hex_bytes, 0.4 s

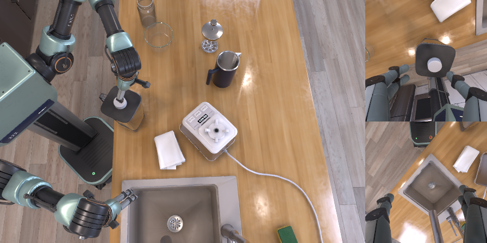R -209 844 -38, 0 100 0, 68 0 74, 126, tips 0 -75 146, 12 74 147, -12 74 147. L -212 890 404, -20 98 7, -36 -1 -93, 75, tips 0 50 146, 12 -42 147, -12 -42 147. Camera 1426, 0 96 29, 100 0 0

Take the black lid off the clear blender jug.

8008008008008008000008008008008008008008008008007789419C97CC72067C91D80075D7E78008BF7E78008BF7E7
